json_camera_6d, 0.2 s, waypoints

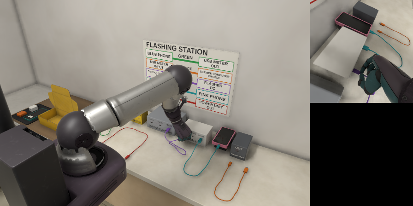R 144 184 1244, -12 59 80, 77 56 -30, 0, tips 15 39 106, 19 55 109, 7 45 62, -10 43 56, -22 41 51. Base. Camera 1723, -2 -88 -47
{"arm": {"position": [0.144, 0.184, 1.244], "rotation": [0.627, -0.579, 0.521, 0.770, 0.561, -0.304], "gripper": 0.000, "thumb": [0.015, 0.039, 0.106], "index": [0.019, 0.055, 0.109], "middle": [0.007, 0.045, 0.062], "ring": [-0.010, 0.043, 0.056], "little": [-0.022, 0.041, 0.051]}, "base": [0.000, 0.000, 0.000]}

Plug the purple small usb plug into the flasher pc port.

{"arm": {"position": [0.147, 0.181, 1.250], "rotation": [0.625, -0.581, 0.521, 0.772, 0.560, -0.301], "gripper": 0.000, "thumb": [0.018, 0.049, 0.101], "index": [0.021, 0.045, 0.103], "middle": [0.007, 0.045, 0.062], "ring": [-0.010, 0.043, 0.056], "little": [-0.021, 0.042, 0.051]}, "base": [0.000, 0.000, 0.000]}
